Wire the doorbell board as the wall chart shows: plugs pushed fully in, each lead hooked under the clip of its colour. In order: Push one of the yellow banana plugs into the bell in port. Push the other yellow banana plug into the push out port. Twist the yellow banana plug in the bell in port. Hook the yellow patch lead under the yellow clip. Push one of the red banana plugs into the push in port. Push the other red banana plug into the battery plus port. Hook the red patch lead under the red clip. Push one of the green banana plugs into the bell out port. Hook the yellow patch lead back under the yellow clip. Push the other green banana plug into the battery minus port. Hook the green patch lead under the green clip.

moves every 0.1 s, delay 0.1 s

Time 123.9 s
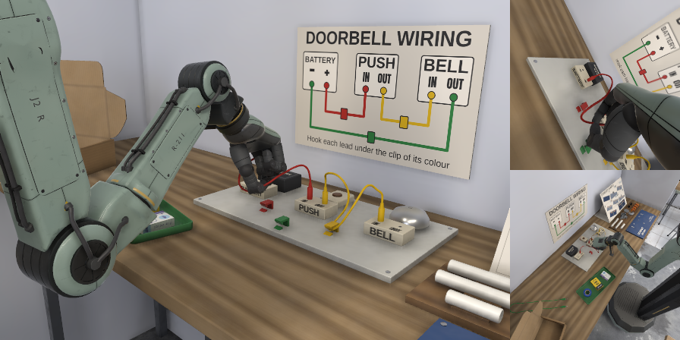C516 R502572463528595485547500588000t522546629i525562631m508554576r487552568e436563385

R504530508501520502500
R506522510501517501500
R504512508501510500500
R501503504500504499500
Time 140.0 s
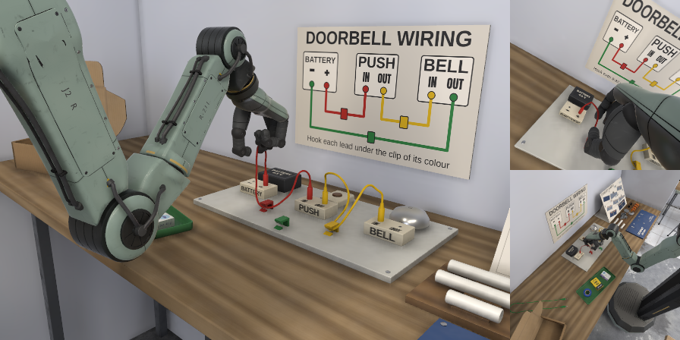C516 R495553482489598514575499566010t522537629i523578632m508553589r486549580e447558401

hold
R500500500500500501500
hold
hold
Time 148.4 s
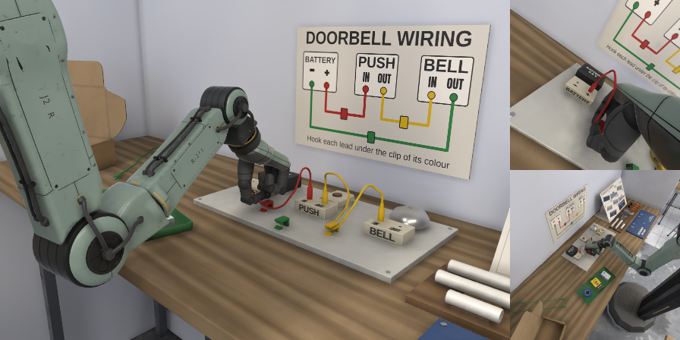C516 R500582480495600505571500571000t522545629i525562631m508553579r486550571e439562389

Rt500500499i500502499m500500502r500499502
Rt500495500i499510500m500500507r500499506
Rt500492500i498514500m500499509r500497508
Rt500491501i498513500m500500507r500499507
Rt500495500i499506500m500500505
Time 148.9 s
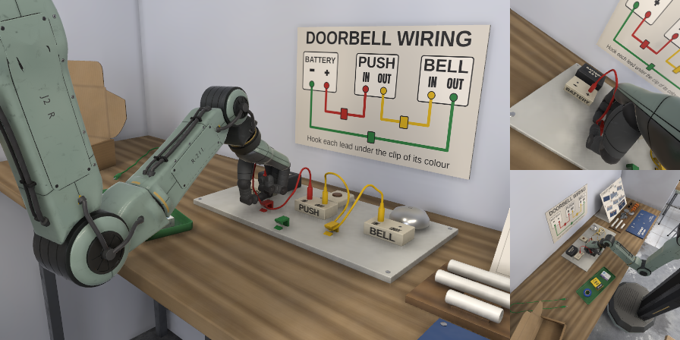C516 R500582480495600504571500571001t522541628i525570631m508552585r486549575e439562389

hold
hold
R501499499t500497500i500502500
R503495497t500495500i499505500
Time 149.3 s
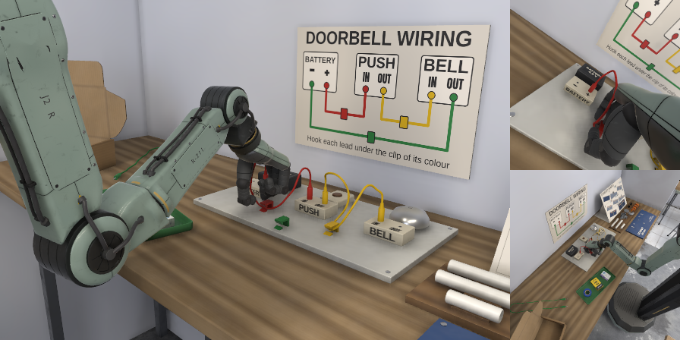C516 R500582480495600504571500571010t522536628i524577631m508552590r486548579e439562389

R504493496
R503495497
hold
hold
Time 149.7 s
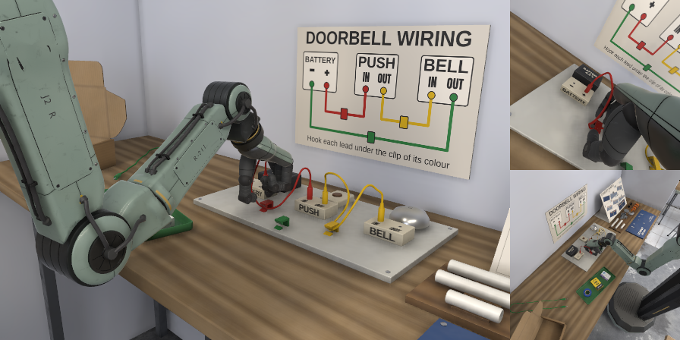C516 R501580478495600505571500571016t522532629i523581631m508552590r486548579e440562390

R501495499
R502489498
R502482498
R502475498
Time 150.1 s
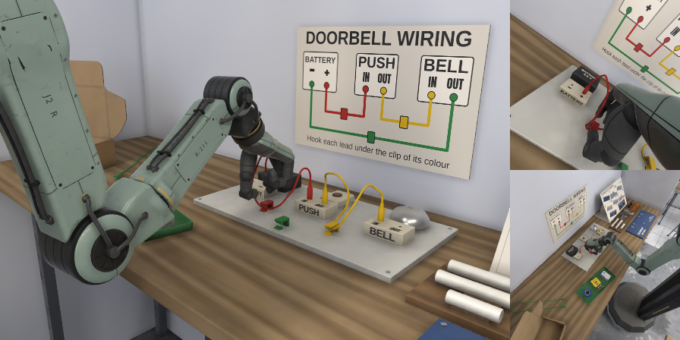C516 R502575478495600505571500571016t522532629i523581631m508552590r486548579e441561391

R501465499
R498458500500500501500
R494454501502500502500
R488454503503501504500
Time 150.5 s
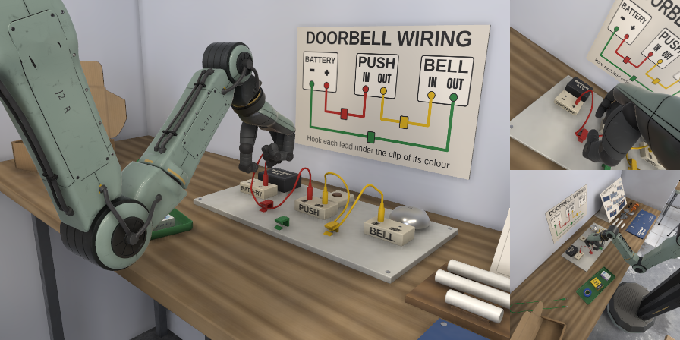C516 R502560478495600506571500571016t522532629i523581631m508552590r486548579e446560396

R475467508506502508500
R464481515508502511500t500498500i500501500
R459492521505501511500t500495500i500505500
R458499525502500510500t500491500i499508499
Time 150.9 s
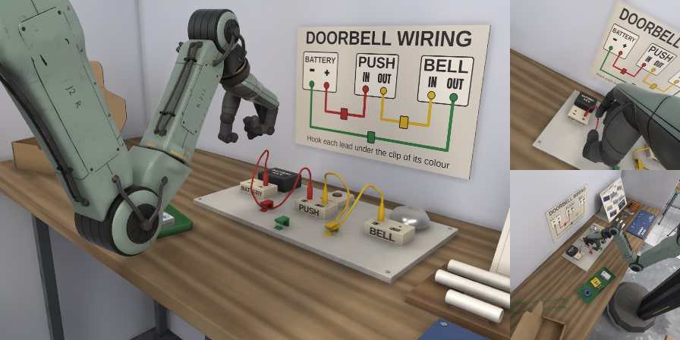C516 R486548484482597516573503569019t522530628i523583631m508552590r486548579e448557404

R459502528502500509500t499491504i498509503
R460503529502500509500
R460504528502499509500t499497503
R460506528502499509500
